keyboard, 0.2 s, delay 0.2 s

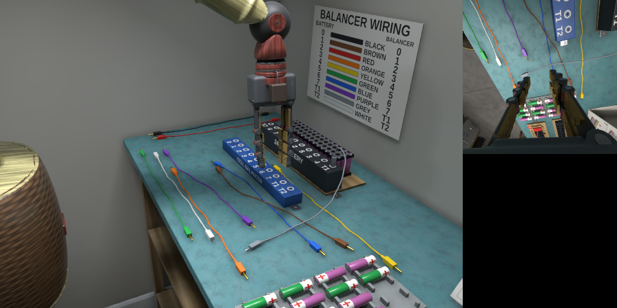R 90 395 761, 5 99 -16, 97 -1 26, 40. Base. Camera 576, 0 45 89, 100 0 0

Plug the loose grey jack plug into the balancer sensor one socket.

> a3 f1 s9 e13
